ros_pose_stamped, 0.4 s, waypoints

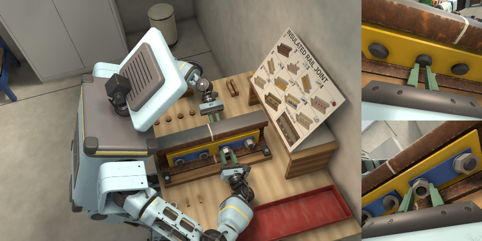R 469 -73 98, -1 100 0, 96 1 -29, 36. L 470 77 97, 1 -91 -42, -100 -2 1, 16. Base. Camera 252 -766 1316, 4 61 -79, 97 -22 -12
right_pose: {position: {x: 0.4689, y: -0.0727, z: 0.0984}, orientation: {x: -0.566, y: -0.423, z: -0.420, w: 0.569}}
right_gripper: {position: 0.0355}
left_pose: {position: {x: 0.4702, y: 0.0765, z: 0.0972}, orientation: {x: 0.604, y: -0.589, z: 0.379, w: 0.379}}
left_gripper: {position: 0.0157}
base: {forward: 0.0000, left: 0.0000, turn_left: 0.000}

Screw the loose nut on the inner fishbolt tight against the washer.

right_pose: {position: {x: 0.4666, y: -0.0731, z: 0.1023}, orientation: {x: -0.697, y: -0.127, z: -0.126, w: 0.694}}
right_gripper: {position: 0.0276}
left_pose: {position: {x: 0.4692, y: 0.0714, z: 0.0973}, orientation: {x: 0.604, y: -0.588, z: 0.380, w: 0.380}}
base: {forward: 0.0000, left: -0.0001, turn_left: 0.000}
